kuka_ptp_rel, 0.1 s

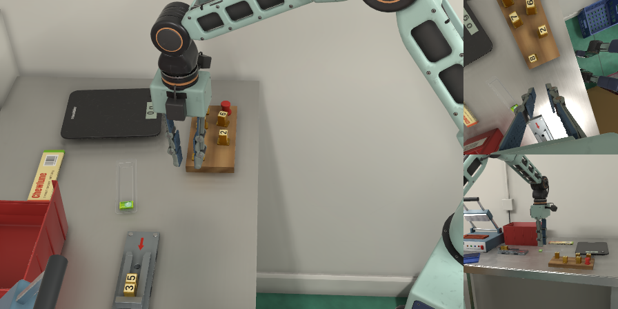R joints 2 37 20 84 -14 62 -93, 573 108 997, -1 -1 -100, -91 -40 2, 28. Torso joints 372. Camera -2 787 1829, 42 -60 -68, -83 -56 -1

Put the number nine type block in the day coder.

PTP_REL {A1 2.49, A2 0.35, A3 -0.36, A4 -1.07, A5 0.30, A6 0.59, A7 -2.23}
